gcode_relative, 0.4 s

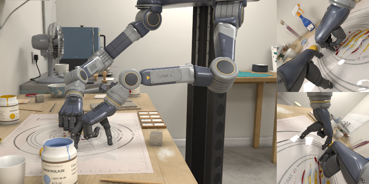R 627 -18 876, 13 15 -98, 63 75 20, 0, tips 21 44 80, 18 45 123, 6 43 74, -10 40 66, -22 39 60. L 618 61 873, 2 -1 -100, -89 45 -2, 96, tips 15 9 123, 23 -102 125, 7 -102 125, -10 -40 66, -22 -39 60. Base. Camera 1186 841 1206, -69 -70 -17, -71 70 0

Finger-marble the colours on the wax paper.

T1 G91 G1 X-3.2 Y-29.0 Z-4.4
T2 G91 G1 X-0.1 Y0.4 Z0.1 A0.0 B0.0 C0.0 S81.1
